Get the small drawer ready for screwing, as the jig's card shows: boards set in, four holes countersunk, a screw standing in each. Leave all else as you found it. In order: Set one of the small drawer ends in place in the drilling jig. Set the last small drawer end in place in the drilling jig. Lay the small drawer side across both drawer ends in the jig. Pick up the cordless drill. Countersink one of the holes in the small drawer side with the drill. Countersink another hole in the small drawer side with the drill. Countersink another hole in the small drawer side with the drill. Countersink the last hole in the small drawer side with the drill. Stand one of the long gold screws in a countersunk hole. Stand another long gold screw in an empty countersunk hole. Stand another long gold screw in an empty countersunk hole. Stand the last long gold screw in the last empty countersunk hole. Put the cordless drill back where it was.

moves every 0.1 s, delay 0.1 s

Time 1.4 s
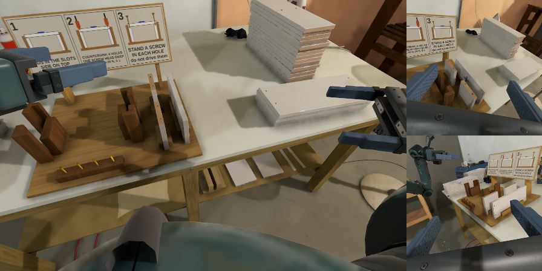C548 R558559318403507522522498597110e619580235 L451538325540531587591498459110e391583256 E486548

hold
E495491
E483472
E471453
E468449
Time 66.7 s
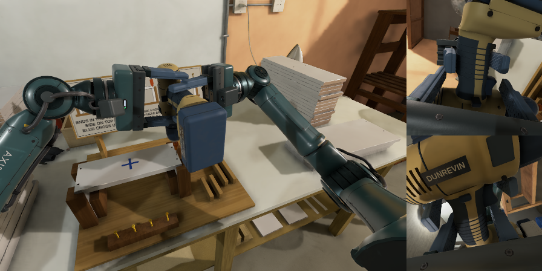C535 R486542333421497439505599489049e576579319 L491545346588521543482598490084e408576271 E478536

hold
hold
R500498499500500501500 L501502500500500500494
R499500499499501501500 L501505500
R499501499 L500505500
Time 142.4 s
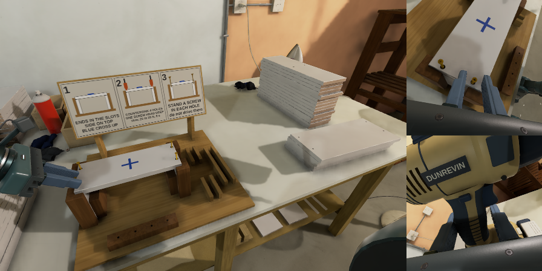C535 R666524369547513587565562456049e625565266 L426591332555574539560497420031e380572240 E478536

hold
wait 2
L499496499
L499489499
L499479497
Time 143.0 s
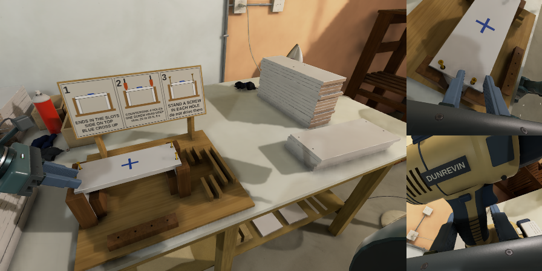C535 R666523369547513587565562456049e625565266 L426588332555574539560497420031e380571241 E478536

L499471493
L499469483501500499540
L499471471502500499540
L499476466503500499540
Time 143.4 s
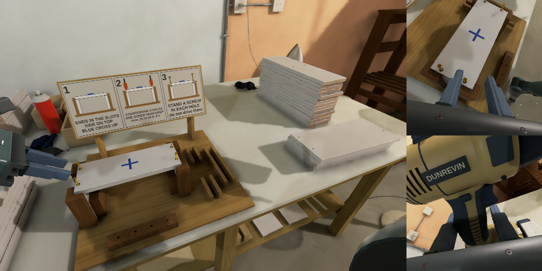C535 R666524369547513587565562456049e625565266 L426576325555573540560498420045e376566237 E478536

L499478466503500499535
L499481472502500499500
L499487479501500499500
L499492487
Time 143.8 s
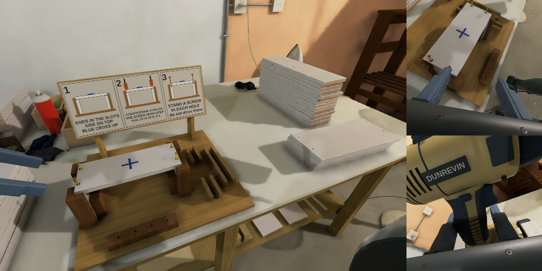C535 R666524369547513587565562456049e625565266 L426567313556571543561500420080e372563227 E478536

L499497494
hold
hold
hold
B500499501
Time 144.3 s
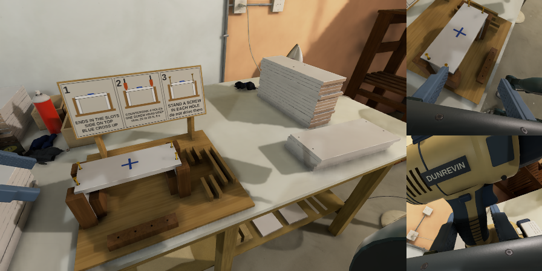C535 R666524369547513587565562456049e625565266 L427567312556571543560500420080e372562226 E478536

B499498504
B497495508
L499499499501500500500 B496492513
B495490518
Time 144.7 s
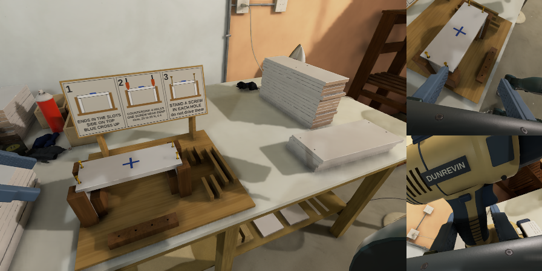C535 R666523369547513587565562456049e625565266 L427567312556571543560500420080e372562226 E478536

B494487522
B492485526
B491482529
B490480533
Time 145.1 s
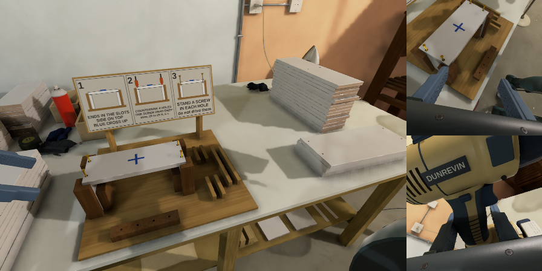C535 R666523369547513587565562456049e625565266 L427567312556571543560501420080e372562225 E478536

B489478538
B488476542
B488473545
B487471547
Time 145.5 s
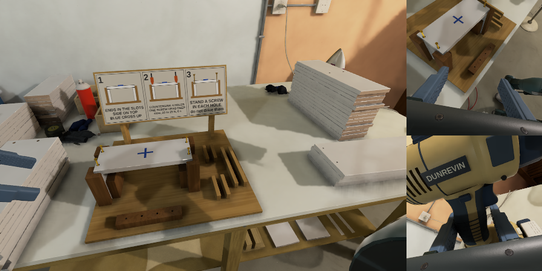C535 R666523369547513587565562456049e626565266 L427567312556571543560501420080e372562226 E478536

B486469551
B485468554
B484467556
B484465559
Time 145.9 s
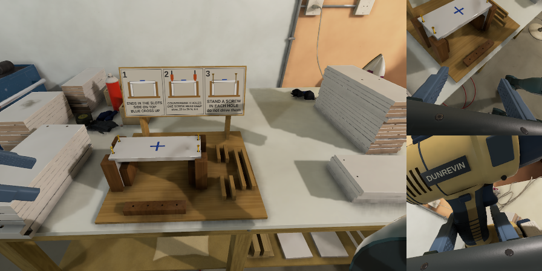C535 R666523369547513587565562456049e625565266 L427567312556571543560501420080e372562225 E478536

B484463561
B483462563
B482462564
B482461566
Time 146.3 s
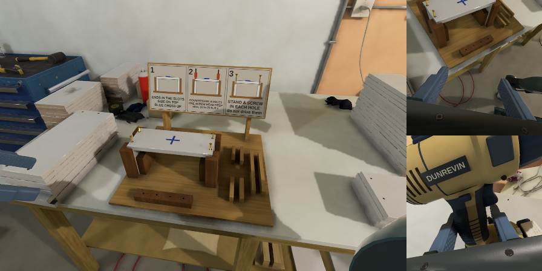C535 R666524369547513587565562456049e625565266 L427567312556571543560501420080e372562225 E478536

B482460566
B482459567
B482459568
B482459568
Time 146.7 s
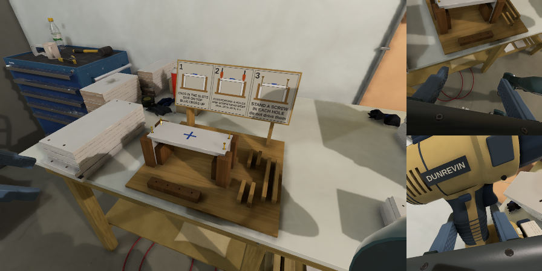C535 R666524369547513587565562456049e625565266 L426566312556571543560501420080e372562225 E478536

R498495499499500498500 B482459568
B482460567
B482461566
R498496498 B482461565
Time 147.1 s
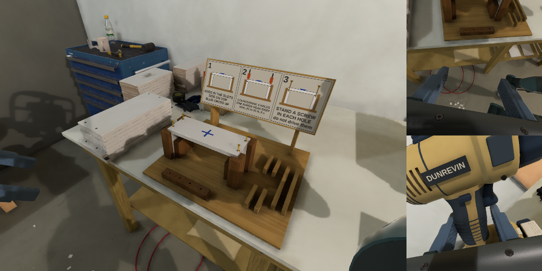C535 R666523369547513587565562456049e625564266 L427566312556571543560501420080e372562225 E478536

B483461564
B483462563
B484464561
B484465559
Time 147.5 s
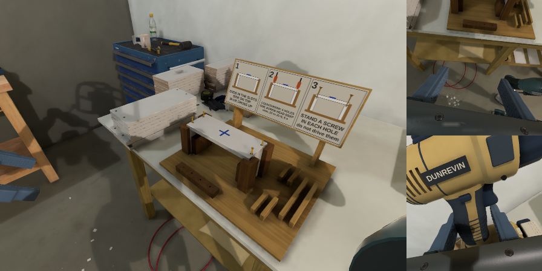C535 R666524369547513587565562456049e625564266 L426566312556571543560501420080e372562225 E478536

B484466556
R498496498499500499500 B485468554
B486470550
R497495499500500498500 B487472547
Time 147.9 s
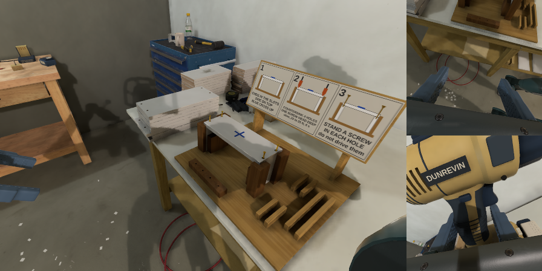C535 R666524369547514587564562455049e625564266 L426566312556571543560501420080e372562225 E478536

B488474545
B488476541
B489478537
B490480533
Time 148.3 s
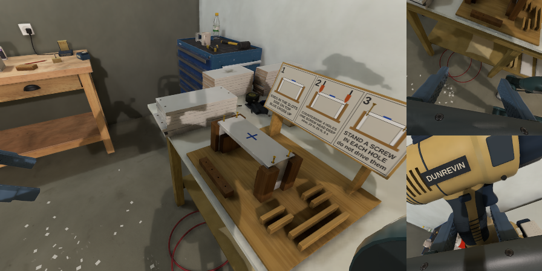C535 R666524369547513587565562455049e625564266 L427566312556571543560501420080e372562225 E478536

B492482530
B493485526
B494487522
B494490517
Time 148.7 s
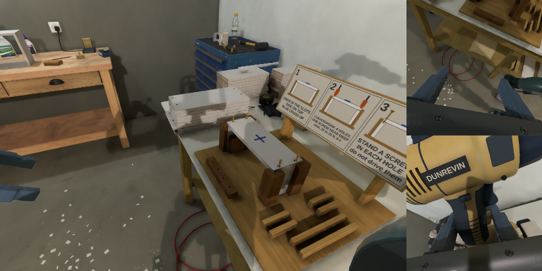C535 R666524369547513587565562455049e625564266 L427567312556571543560501420080e372562225 E478536

B496493513
B497495508
B499497504
hold
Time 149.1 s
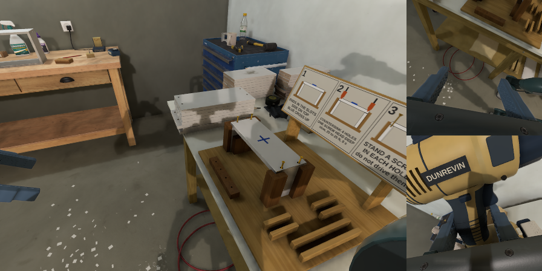C535 R666523369547513587565562455049e625564266 L427567312556571543560501420080e372562225 E478536

hold
R498495499500500498500
hold
hold
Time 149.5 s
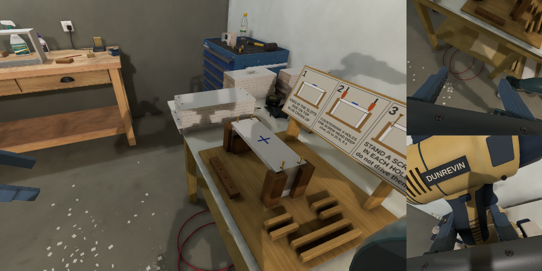C535 R666523369547513587565562456049e625564266 L427567312556571543560501420080e372562225 E478536

R506503499499502498500
R515512498498504498500
R526523498497506497500
R532529499496507496500
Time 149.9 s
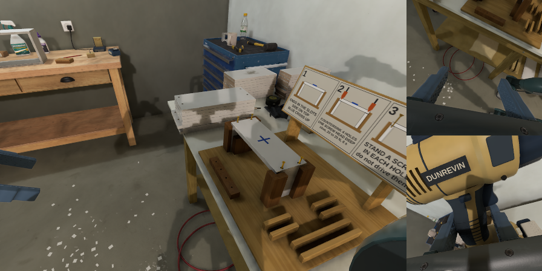C535 R673530369552514584563560451049e625566265 L427567312556571543560501420080e372562225 E478536

R533535500495508496500
R532538500494508495500
R529541501494507493500
R524542503494505492500
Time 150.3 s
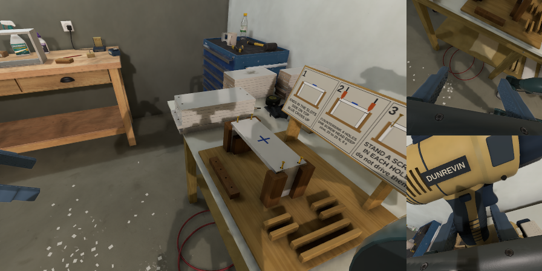C535 R688548370562517576560552440049e625567265 L427566312556571543560501420080e372562225 E478536

R518545505492503492500
R511546507491502491500
R502546509491499489500
R493546511491497488500
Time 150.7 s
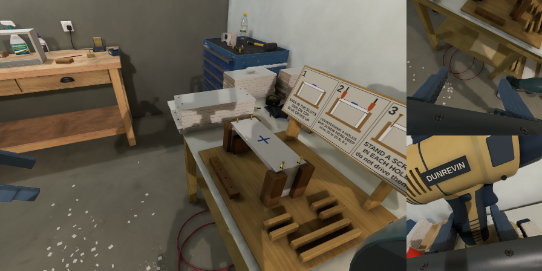C535 R694571373566517573564537433049e623571267 L426567312556571543560501420080e372562225 E478536

R485545513491494488500
R478542515491492488500
R477538514491493489500
R479534513493494491500
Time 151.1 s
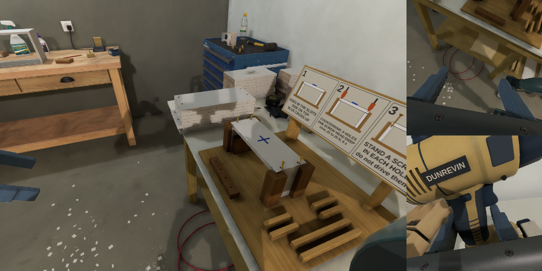C535 R686592379561516577575517436049e618579270 L426567312556571543560501420080e372562225 E478536

R487525509496496495500
R495517505
R499509501
R499505499
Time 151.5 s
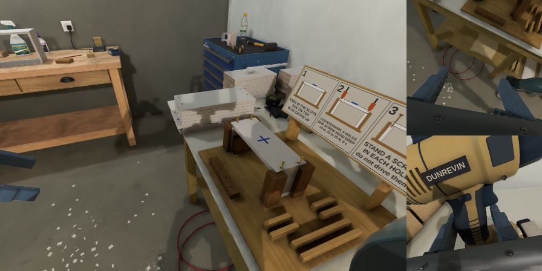C535 R683603382559517579578513439049e614584274 L427566312556571543560501420080e372562225 E478536

R498501499
hold
hold
hold
R500500499500500500540
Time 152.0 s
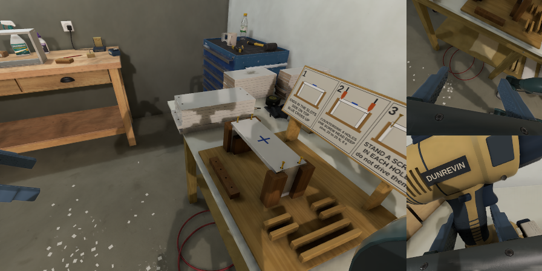C535 R683603383559517579578513439049e613585275 L427567312556571543560501420080e372562226 E478536

R500499499500500500540
R500500499500500500540
R500504499499500500535
hold
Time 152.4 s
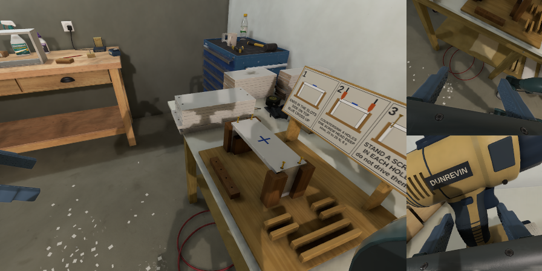C535 R683603383559517579578513439078e614585275 L427567312556570543560501420080e372562226 E478536

R499501498
R495499491
R491496482e501508475
R489492471
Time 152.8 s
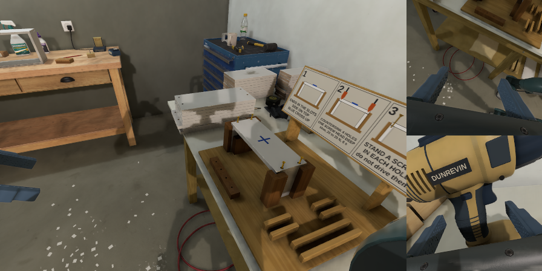C535 R681602379559517579578512439095e614586269 L427567312556571543560501420080e372562226 E478536

R489490463500499500500
R491489458500497500500
R493488456501497500500
R496489462501497500500
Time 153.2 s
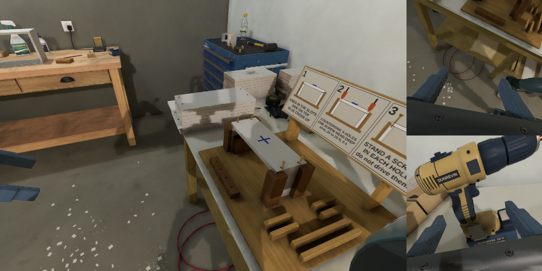C535 R677597361557517581580512441095e616585248 L427566312556570543560501420080e372562226 E478536

R498492473
R499496487500499500500
hold
R500500500
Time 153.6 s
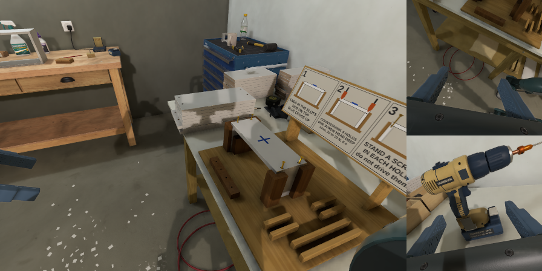C535 R677595353555516582581513443095e617582240 L427566312556570543560501420080e373562226 E478536

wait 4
R500501500
hold
hold
hold
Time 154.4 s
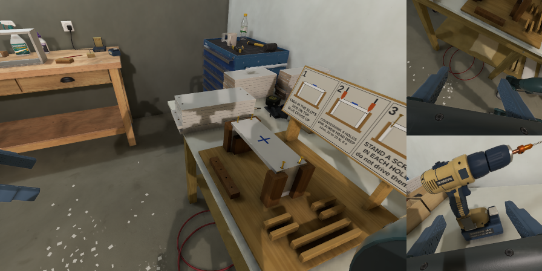C535 R677595353555516582581513443095e617582240 L427566312556570543560501420080e372562226 E478536

hold
hold
hold
hold
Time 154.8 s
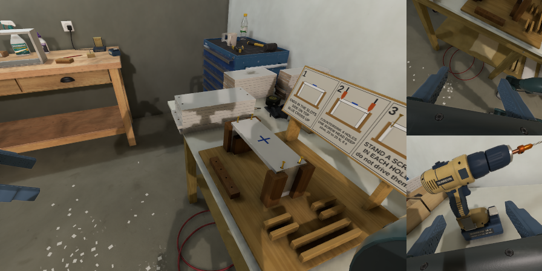C535 R677595353555516582581513443095e617582240 L427566312556570543560501420080e372562226 E478536

hold
hold
hold
hold
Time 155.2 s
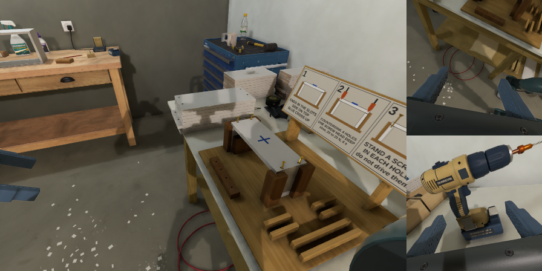C535 R677595353555516582581513443095e617582240 L427566312556570543560501420080e372562226 E478536

done
